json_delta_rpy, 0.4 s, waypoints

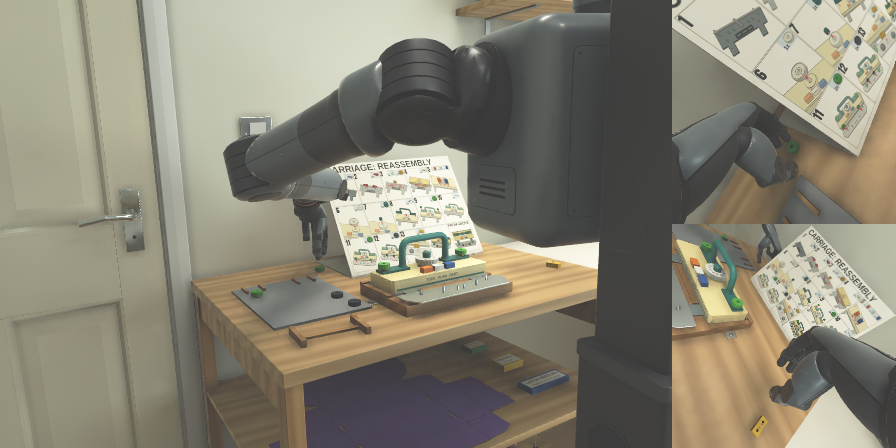R 573 -271 122, 0 -1 -100, 71 71 0, 31, tips 17 23 124, 26 70 125, 6 71 125, -13 40 66. L 722 218 61, 0 1 -100, -96 29 0, 32, tips 17 -23 123, 26 -72 125, 6 -72 124, -13 -40 66. Base. Camera -501 467 356, 96 -23 -18, -24 -97 -4

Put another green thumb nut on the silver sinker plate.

{"right": {"position": {"x": 0.3, "y": -0.5, "z": -0.6}, "rotation": {"roll": -0.1, "pitch": 0.3, "yaw": 0.6}, "thumb": {"thumb_x": 0.3, "thumb_y": 0.1, "thumb_z": 0.1}, "index": {"index_x": -0.3, "index_y": -0.5, "index_z": 0.0}, "middle": {"middle_x": 0.0, "middle_y": 0.1, "middle_z": 0.0}, "ring": {"ring_x": -0.2, "ring_y": 0.1, "ring_z": -0.6}}, "left": {"position": {"x": 31.2, "y": -10.0, "z": -22.7}, "rotation": {"roll": 0.1, "pitch": -0.7, "yaw": 1.5}, "grip": 0.34, "thumb": {"thumb_x": 0.0, "thumb_y": 2.0, "thumb_z": 0.5}, "index": {"index_x": 0.5, "index_y": -0.1, "index_z": 0.5}, "middle": {"middle_x": 0.0, "middle_y": 0.5, "middle_z": -0.1}, "ring": {"ring_x": -0.1, "ring_y": -0.6, "ring_z": 0.7}}, "base": {"forward": 0.2, "left": 0.0, "turn_left": 0.0}}
